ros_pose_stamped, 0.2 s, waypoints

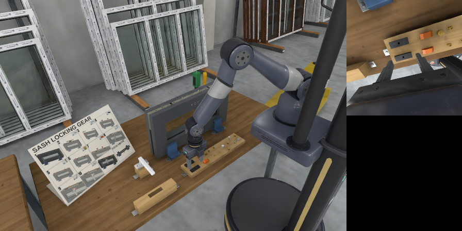R 250 439 803, 0 -1 -100, 1 -100 1, 63. Base. Camera -336 953 1629, 67 -47 -57, -60 -80 -6
pose: {position: {x: 0.2496, y: 0.4390, z: 0.8028}, orientation: {x: 1.000, y: 0.004, z: -0.002, w: 0.004}}
gripper: {position: 0.0633}
base: {forward: 0.0000, left: 0.0000, turn_left: 0.000}

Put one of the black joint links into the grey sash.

pose: {position: {x: 0.2482, y: 0.4424, z: 0.7901}, orientation: {x: 1.000, y: 0.000, z: -0.002, w: 0.004}}
base: {forward: 0.0001, left: 0.0003, turn_left: 0.000}
